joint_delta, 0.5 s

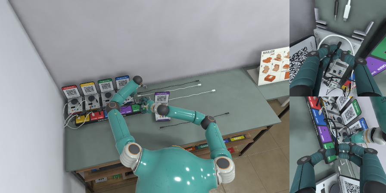R joints 93 14 -61 93 -142 57 -98, 493 271 187, 45 71 -54, 76 1 65, 5, tips 0 -13 130, 12 9 131, -12 9 131. L joints 92 58 -72 63 -112 85 -121, 653 390 80, 16 34 -93, -83 -46 -32, 0, tips 0 4 144, 12 -10 147, -12 -1 145. Torso joints 437. Base. Camera -308 91 1388, 58 11 -80, 17 -99 -1

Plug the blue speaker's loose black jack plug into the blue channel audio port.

R500500500500500500500495t500506497i500496498m500495497 L499498499497501500498524t500517501i500489499m500482501 B500500500
